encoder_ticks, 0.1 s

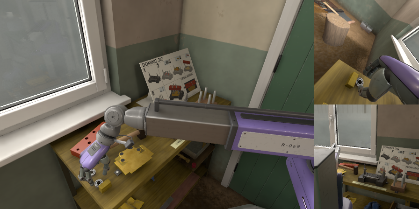R joints -8 89 218 30 -67 -58, 783 203 807, -1 -2 -100, 50 86 -2, 36, tips 15 22 122, 24 73 123, 6 73 123, -9 32 79, -18 33 70. Torso joints 525. Base. Camera 478 520 1367, 25 -80 -55, -95 -31 3
1952,3059,218,2385,1282,1390,36,15,22,122,24,73,123,6,73,123,-9,32,79,-18,33,70,525,0,0,2048

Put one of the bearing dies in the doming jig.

1953,3049,220,2388,1286,1380,36,15,22,122,24,73,123,6,73,123,-9,31,78,-18,33,71,525,0,0,2048
